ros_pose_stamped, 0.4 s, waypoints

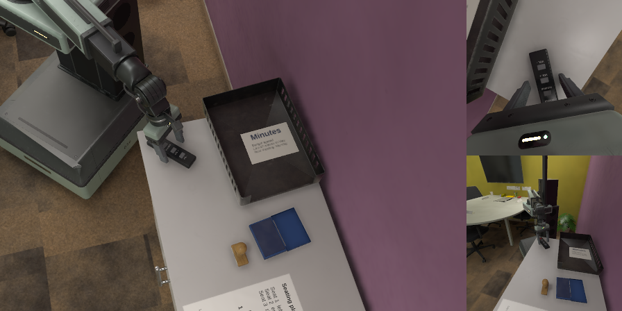R 215 646 19, 0 22 -97, 100 0 0, 70. Camera 885 1169 1579, -42 -20 -88, -53 85 6
pose: {position: {x: 0.2147, y: 0.6458, z: 0.0188}, orientation: {x: -0.703, y: -0.702, z: -0.081, w: 0.078}}
gripper: {position: 0.0702}

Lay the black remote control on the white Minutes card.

pose: {position: {x: 0.2147, y: 0.6458, z: 0.0191}, orientation: {x: -0.703, y: -0.702, z: -0.081, w: 0.078}}
gripper: {position: 0.0302}
